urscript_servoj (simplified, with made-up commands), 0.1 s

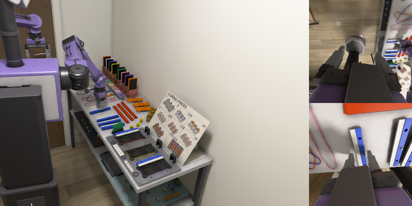R joints 108 -4 -29 89 66 -41 27, 487 -398 27, -1 0 -100, -95 -31 1, 41. L joints 142 -13 37 68 12 -90 67, 515 -45 374, 0 0 -100, 0 -100 0, 94. Torso joints 831. Base. Camera -1060 -198 923, 82 -32 -48, -32 -94 9
right: servoj([1.8847, -0.0733, -0.5042, 1.5569, 1.1591, -0.7161, 0.4635])
right: rq_move(143)
left: servoj([2.4796, -0.2200, 0.6541, 1.1804, 0.2131, -1.5634, 1.1728])
left: rq_move(0)
set_torso([0.831])
set_base([0.000, 0.000, 0.0000])

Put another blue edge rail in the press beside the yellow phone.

right: servoj([1.8405, -0.0574, -0.4910, 1.5223, 1.1612, -0.6910, 0.4547])
left: servoj([2.4808, -0.2192, 0.6543, 1.1823, 0.2128, -1.5625, 1.1725])
set_base([0.000, 0.000, 0.0002])
